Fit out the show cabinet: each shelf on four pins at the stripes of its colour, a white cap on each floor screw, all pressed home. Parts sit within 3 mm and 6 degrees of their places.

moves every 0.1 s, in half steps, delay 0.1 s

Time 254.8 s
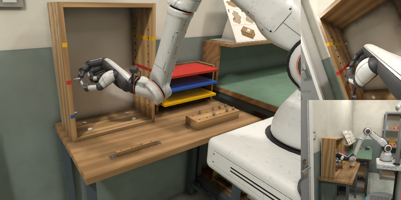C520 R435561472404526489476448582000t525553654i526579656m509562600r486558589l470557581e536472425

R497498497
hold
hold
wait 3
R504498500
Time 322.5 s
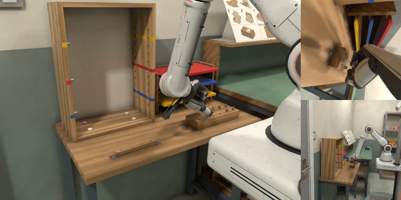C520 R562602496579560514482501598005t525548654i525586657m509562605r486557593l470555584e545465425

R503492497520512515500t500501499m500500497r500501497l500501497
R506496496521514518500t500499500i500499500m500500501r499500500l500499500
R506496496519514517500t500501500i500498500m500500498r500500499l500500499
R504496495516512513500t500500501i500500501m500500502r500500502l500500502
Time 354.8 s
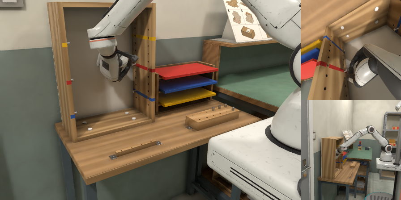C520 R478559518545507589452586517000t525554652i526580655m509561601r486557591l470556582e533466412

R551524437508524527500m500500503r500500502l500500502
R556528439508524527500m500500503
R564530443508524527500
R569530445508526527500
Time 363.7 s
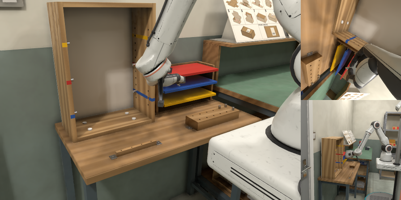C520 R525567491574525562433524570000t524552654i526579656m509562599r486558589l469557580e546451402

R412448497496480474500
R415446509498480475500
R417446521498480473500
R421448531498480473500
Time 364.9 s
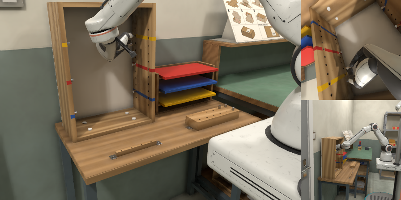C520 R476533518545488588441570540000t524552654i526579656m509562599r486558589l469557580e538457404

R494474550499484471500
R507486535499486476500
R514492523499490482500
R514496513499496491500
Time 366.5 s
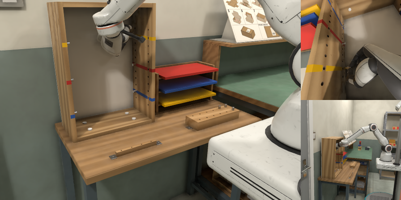C520 R476528530531480593454582533000t524552654i526579656m509562599r486558589l469557580e540458409

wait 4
R504500500505500493500
R506502501508502486500
R506504501509502484500
R506500501510502487500
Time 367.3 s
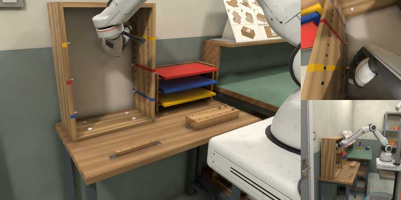C520 R477528530531476592458584536000t524552654i526579656m509562599r486558589l469557580e538460409

R508500501508502492500
R508500501
R506496501500500500500
R504496500
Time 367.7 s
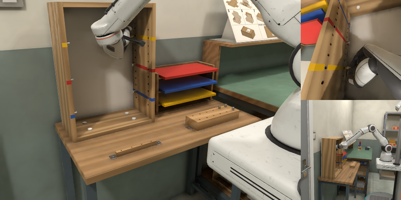C520 R478528530530470590464584540000t524552654i526579656m509562599r486558589l469557580e537461410

hold
hold
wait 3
Rt500504498i500497499r500500499l501500499
R504498500t501506497i501495498m500500496r500501496l501501497
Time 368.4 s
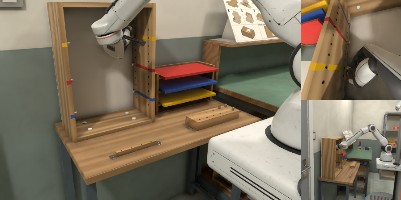C520 R478528530530470591464584540000t524552654i526579656m509562599r486558589l469557580e537461410

R507498503
R511498505m500500496r500501496l501501497
R513498506m500500496r500501496l500501497
R513496506m500500496l500501497
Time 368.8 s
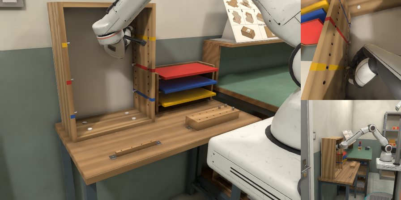C520 R479528531530470591464584540000t524553654i526579657m509562595r486559585l470558577e537461410

R515496506i501494497m500500496r500501496l500501497
R517498507t501507497i501492496m500501497r499501497
R515498506t502509497i502491496r499502498l500501498
Rt502510496i502490496m500502498
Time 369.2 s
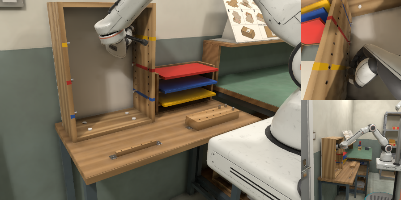C520 R480528532530470591464584540000t524553654i526579656m509562591r486560580l469559573e538460411

Rt502512495i502489495
Rt502513494i502488494
R514498504t503515492i503485492m500500501
R515498506t505523488i505478487m500499501l501499501
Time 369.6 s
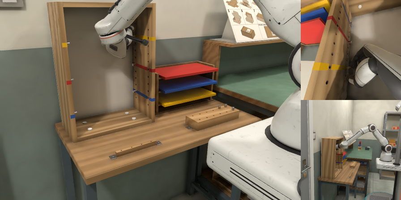C520 R480528532530470591464584540000t523553654i526579657m509564589r485561580l469560572e538460410

R520498509t505525486i505476485
R522498509l501500500
R521500511i505475484
R523498512
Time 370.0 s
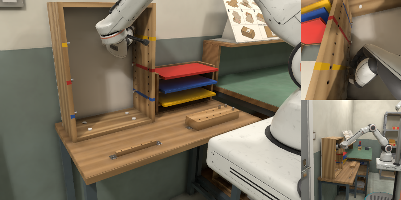C520 R480528532529470591464584540000t523554654i526579657m509564590r485561580l469559573e539460410

R525498513
hold
hold
R511498505t504519490i504480488m500500499
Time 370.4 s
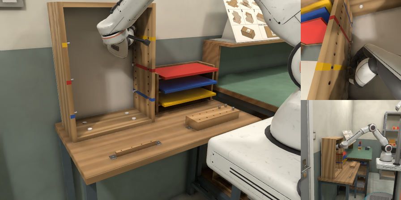C520 R481528532529470591464585540000t523554654i527579657m509564590r485561580l469560572e539460411

R504498500500500500500t501507497i501493497m500500499
R501496498t500499500i501500500m500500501l500500501
R501496498i501501500m500500501l500500501
R499498497t500497500i500502500l501500500
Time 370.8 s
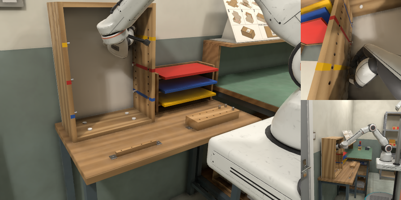C520 R481528532529470591464585540000t523554654i526580657m509563589r485561580l469560573e539460411

R493496495t500497500i499503500l501500500
R491496492t501494500i499507500m500499502r500499502l501499501
R489496489t501494501i499508500m500499508r500500505l500499502
R497488488m500498510r500497508l500498504
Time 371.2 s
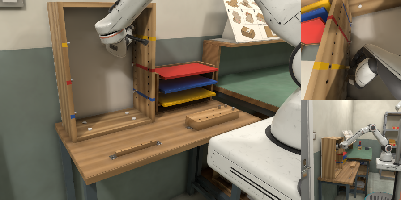C520 R479527531529470591464585540002t523550654i526583657m509563590r485561580l469559573e538460410

R505480489i499502500m499499510r500499504l501497508
R509480493m499500507r501496506
R512486498t501499500m500501505r500498505l500501504
R512492503l501500503
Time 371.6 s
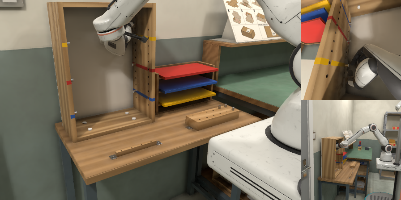C520 R479525529529470591464585539009t524545655i525589657m509561602r486558588l469556581e539459409

R513498506m500500502r500500503
R514498508r500501502l501499503
R518498510
R523498512
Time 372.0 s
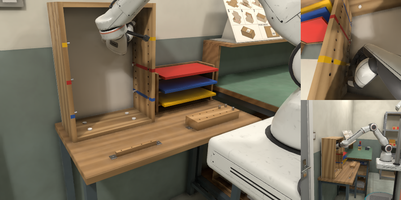C520 R480524530529470591464585539010t525544655i525589656m509562605r486557593l470556584e540458409

R529498514
R527498514
hold
hold
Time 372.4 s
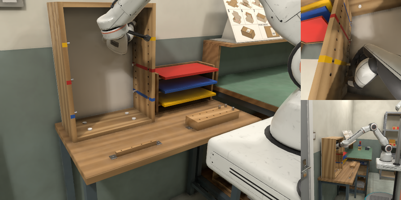C520 R480524530528470591463584539010t525544655i525589655m509562605r486557594l470556585e541457409

R513498506501502498500
R501498498500500500500i500500503
R495498496
R492498492t500503500i500499502
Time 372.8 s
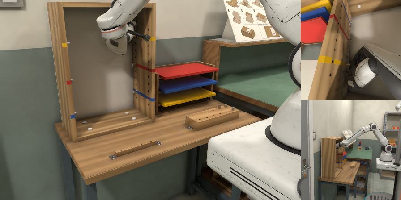C520 R480524530528471592462584538009t525544655i525588656m509561605r486557594l470556585e541457408

R486496487503500503500t500502499i500498499
R480498481502502510500t500509497i501491496m500500497r500500497l501500497
R486502472501506518500t501515494i502485492m500499495r500500496l501500496
R498510464500508526500t500498501i500500501m500500501r500500501l500499500
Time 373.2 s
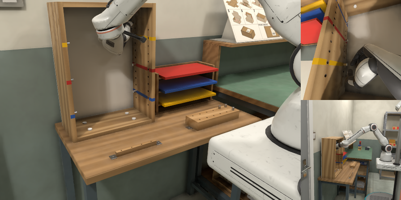C520 R477524527531472591459582540001t525550653i526583655m509561604r486557592l470556583e539458408

R513518454499510532500t500501500i500498500m500501501r500500501l500499500
R526524444498514534500t499493504i498507504m500501503r500500503l500500502
R538530438498516534500i499503502m500501502
R549538436498518534500
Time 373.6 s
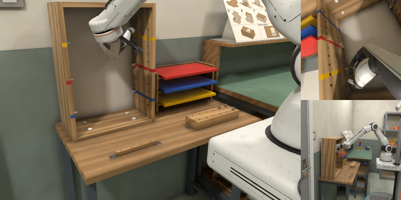C520 R480529516544482588444571543000t525551654i526583656m509562604r486557593l470555584e540456404

R557542438497518533500
R564544438497518532500
R569546440497520532500
R571546446498520530500
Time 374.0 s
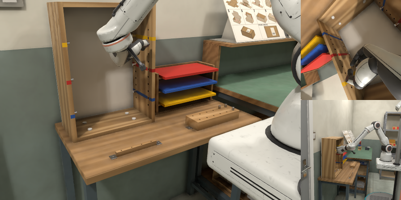C520 R493540502558496582434556550003t524549655i525585657m509562606r486557594l470556584e543452399

R578548455500522530500
R584550466500522530500
R587550479500522530500
R590548488500524530500
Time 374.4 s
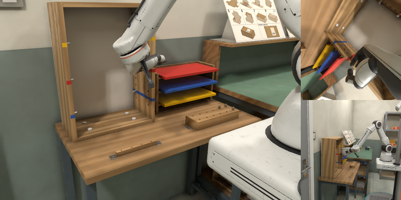C520 R510552492568511572430540560003t524549655i525585657m509562606r486557594l470556584e547449396

R589548501500524530500
R587546511500524530500
R583544520501522529500
R580542528503522529500
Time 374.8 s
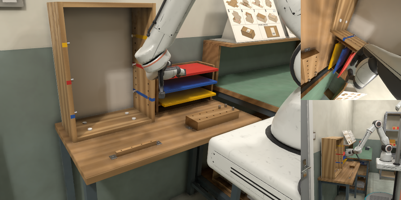C520 R529563493575528560435524572003t524549655i525585657m509562606r486557594l470556584e551448399

R580544532503524529500
R578542536503522529500
R577540539503520529500
R576540541503522529500
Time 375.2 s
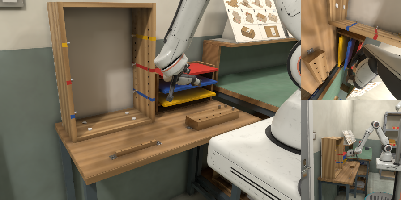C520 R546574499577544547444509583003t524549655i525585657m509562606r486557594l470556584e554449406

R574540540504522530500
R571538542504520530500
R570538541504520530500
R568538540504520530500
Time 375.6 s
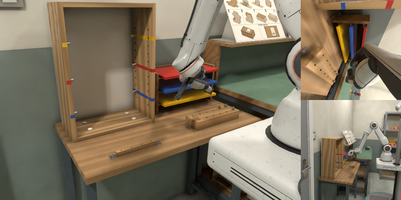C520 R562584508572560536459495591003t524549655i525585657m509562606r486557594l470556584e559451415

R563536536504520530500
R559534534504520530500
R552534531506520531500
R547532527506520531500
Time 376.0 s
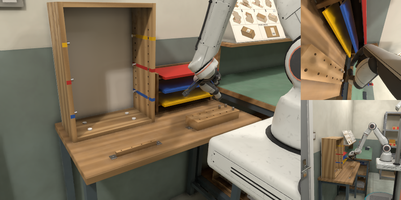C520 R575593516562574526476485596003t524549655i525585657m509562606r486557594l470556584e565455424

R537530520505518528500
R528526516504516526500
R518522508504512521500
R509514504504510517500
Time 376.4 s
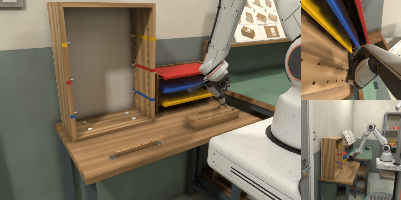C520 R582600520548585521494479598003t524549655i525585657m509562606r486557594l470556584e570457430

R502512501502506510500
R500510500
R501506498
R501502498
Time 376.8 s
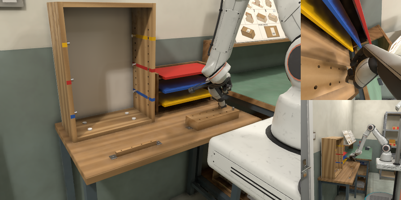C520 R582603520544588521499478597003t524549655i525585657m509562606r486557594l470556584e571459432

hold
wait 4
R499498497
hold
hold
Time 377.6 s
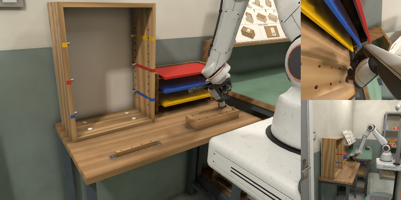C520 R582604520544587521498478597003t524549655i525585657m509562606r486557594l470556584e571459433

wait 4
R501506498
R501512498
R501512498
R501510498
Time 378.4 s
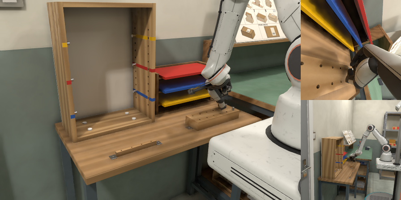C520 R582605520544587521498478597003t524549655i525585657m509562606r486557594l470556584e571460433

R501508498
hold
R501500498
Rt500504500i500497500
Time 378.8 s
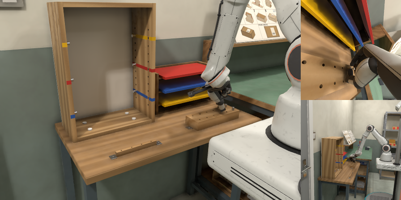C520 R582607520544587521498478597003t524549655i525585657m509562606r486557594l470556584e570462435

Rt500506500i501495500
Ri501494500
Rt500504500i501494500
Rt500499499i500499499
Rt500500498i500499498m500500497r500500498l501500499
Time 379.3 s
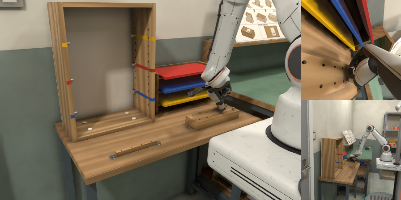C520 R582607520544587521498477597000t524554655i526580658m509562606r486557594l470556584e570462435

Ri500499498m500500496r500501497l501500498
Rt500502499i500498499m500500496r500501496l500500497
Ri500498500m500500497
Rr500500498
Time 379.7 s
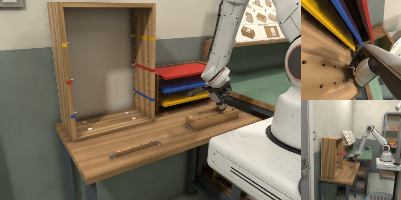C520 R582607520544587521498478597000t524553654i526580656m509562602r486558591l470556582e570462435

Rt501502500
Rm500500499l501501499
R501496498
R501494498
